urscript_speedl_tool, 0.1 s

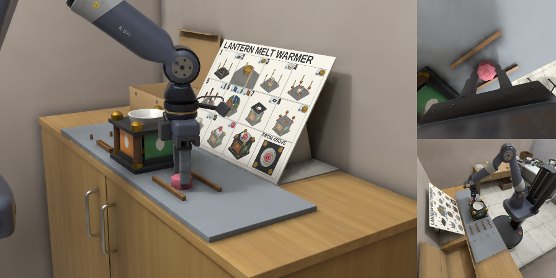R -51 374 1001, 1 100 -1, 28 -1 -96, 42. Base. Camera 414, 0 29 96, 100 -1 0

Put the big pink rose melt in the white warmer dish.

speedl(in_tool([-0.002, -0.005, -0.047, 0.00, 0.00, 0.00]), a=5)
rq_move(172)
set_base([0.000, 0.000, 0.00])
